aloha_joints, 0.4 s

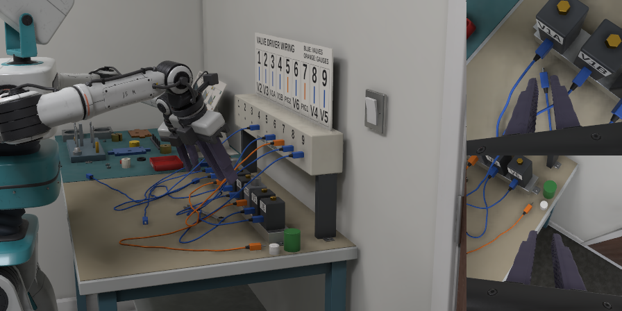R joints 132 77 -121 103 103 -68 -5, 512 -372 220, 44 25 -86, 49 -87 0, 23. L joints 81 48 -91 104 56 -94 109, 525 317 57, 29 37 -88, 79 -62 0, 20. Torso joints 375. Base. Camera 264 -1794 626, 18 95 -24, 98 -19 -2
[1.421, 0.840, -1.582, 1.818, 0.983, -1.638, 1.896, 0.16, 2.308, 1.349, -2.117, 1.804, 1.804, -1.183, -0.091, 0.18, 0.375, 0.000, 0.000, 0.000]

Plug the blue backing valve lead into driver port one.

[1.408, 0.843, -1.585, 1.815, 0.971, -1.623, 1.897, 0.16, 2.308, 1.349, -2.117, 1.804, 1.804, -1.182, -0.091, 0.18, 0.375, 0.000, 0.000, 0.000]
